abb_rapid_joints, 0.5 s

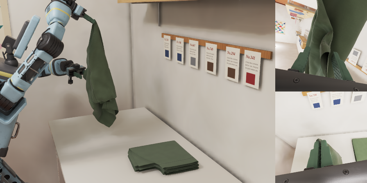R joints 157 11 -70 62 -103 96 44, 543 -56 1506, 81 12 -57, 14 -99 -1, 3. L joints 106 51 -73 120 92 -22 0, 493 31 1182, 35 -92 -18, 94 35 0, 48. Torso joints 438. Base. Camera 148 -1847 1589, 33 91 -26, 94 -35 -3
T_ROB_R: MoveAbsJ [157.4,10.7,-69.9,62.0,-103.1,95.7,44.1], vmax, fine, tool0;
T_ROB_R: g_MoveTo 3.2;
T_ROB_L: MoveAbsJ [106.3,50.9,-73.4,120.5,92.5,-22.0,-0.3], vmax, fine, tool0;
T_ROB_L: g_MoveTo 48.0;
Set_torso [438.2];
Set_base [0.0,0.0,0.0];

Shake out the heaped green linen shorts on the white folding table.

T_ROB_R: MoveAbsJ [157.4,10.8,-69.9,62.1,-103.2,95.7,44.3], vmax, fine, tool0;
T_ROB_R: g_MoveTo 2.1;
T_ROB_L: MoveAbsJ [107.4,51.1,-74.7,120.5,92.7,-21.4,-0.6], vmax, fine, tool0;
T_ROB_L: g_MoveTo 0.3;
